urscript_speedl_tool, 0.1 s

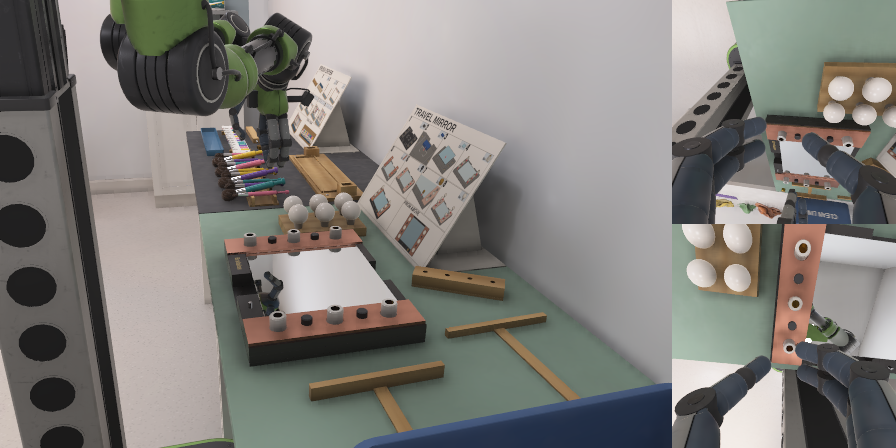R -120 291 1077, 0 100 0, 46 0 -89, 22, tips 0 -21 146, 12 19 146, -12 19 147. L -181 286 1265, -4 91 -42, 99 10 14, 33, tips 0 25 145, 12 -24 147, -12 -24 146. Base. Camera 505, 1 37 93, 100 -3 0

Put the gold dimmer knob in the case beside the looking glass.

speedl(in_tool([-0.048, 0.130, 0.024, 0.00, -0.01, 0.13]), a=5) # right
rq_move(193) # right
set_thumb([0.000, -0.021, 0.000]) # right
set_index([0.000, 0.025, 0.000]) # right
set_middle([0.000, 0.025, 0.000]) # right
speedl(in_tool([0.000, 0.000, 0.000, 0.00, 0.00, 0.00]), a=5) # left
rq_move(190) # left
set_thumb([0.000, 0.000, 0.000]) # left
set_index([0.000, 0.000, 0.000]) # left
set_middle([0.000, 0.000, 0.000]) # left
set_base([0.000, 0.000, 0.00])
